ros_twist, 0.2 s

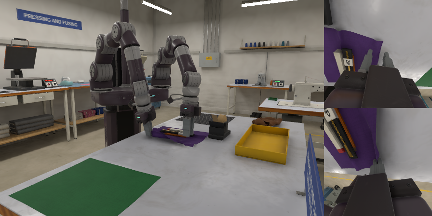R 384 -64 882, -15 25 -96, 46 -84 -30, 2. L 565 30 914, 4 -8 -100, 53 -84 9, 33. Base. Camera 1305 -525 1195, -85 49 -19, 50 87 0

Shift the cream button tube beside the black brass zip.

right_twist: {linear: {x: 0.002, y: -0.005, z: 0.000}, angular: {x: 0.27, y: 0.13, z: 0.00}}
right_gripper: {position: 0.000}
left_twist: {linear: {x: -0.046, y: 0.013, z: 0.005}, angular: {x: 0.08, y: 0.04, z: 0.00}}
left_gripper: {position: 0.020}
cmd_vel: {linear: {x: 0.000, y: 0.000}, angular: {z: 0.00}}
